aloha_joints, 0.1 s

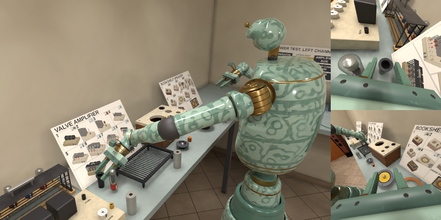R joints -4 50 32 107 -99 97 -87, 409 -383 266, 46 77 -43, 86 -51 2, 40. L joints 73 39 -100 57 57 -91 -35, 585 521 66, 23 79 -57, 96 -27 1, 48. Torso joints 359. Base. Camera -106 1066 735, 50 -77 -40, -84 -55 0
[1.269, 0.682, -1.744, 0.995, 0.996, -1.585, -0.613, 0.44, -0.076, 0.875, 0.559, 1.871, -1.729, 1.693, -1.517, 0.37, 0.359, 0.000, 0.000, 0.000]

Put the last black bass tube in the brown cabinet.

[1.269, 0.683, -1.743, 1.000, 0.998, -1.590, -0.611, 0.25, -0.076, 0.875, 0.559, 1.870, -1.729, 1.693, -1.518, 0.37, 0.359, 0.000, 0.000, 0.000]
